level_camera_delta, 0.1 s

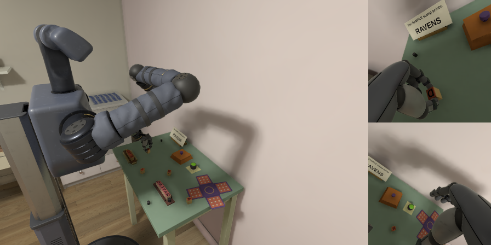R -114 379 915, 0 100 0, 84 0 54, 96, tips 15 -12 123, 21 106 124, 4 106 125, -13 107 122, -28 104 102. L -227 736 1083, 0 100 0, -49 0 -87, 7, tips 15 -32 124, 16 -64 125, 6 -44 66, -9 -40 59, -21 -40 54. Base. Camera 795, 1 44 90, 100 -2 0

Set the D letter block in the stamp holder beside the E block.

R499500500 L459492510500515500493t502484495i502515495m500500498r500499498l500500499 B500500500
